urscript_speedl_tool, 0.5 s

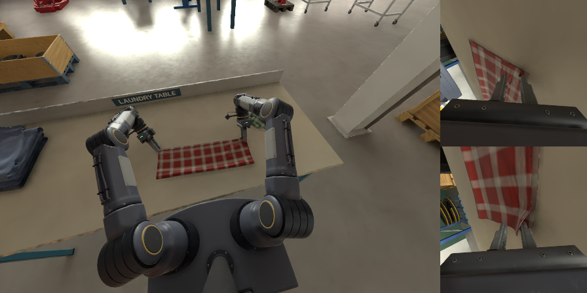R 145 717 511, 13 79 -61, -16 62 77, 24. L -358 716 440, 48 76 -45, -16 57 80, 24. Base. Head -12 57. Camera 1569, 0 84 54, 100 0 0

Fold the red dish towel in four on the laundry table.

speedl(in_tool([0.001, 0.035, -0.078, 0.00, 0.00, 0.00]), a=5) # right
rq_move(199) # right
speedl(in_tool([-0.004, 0.023, -0.055, 0.00, 0.00, 0.00]), a=5) # left
rq_move(199) # left
set_base([0.000, 0.000, 0.000])
set_head([0.00, 0.00])
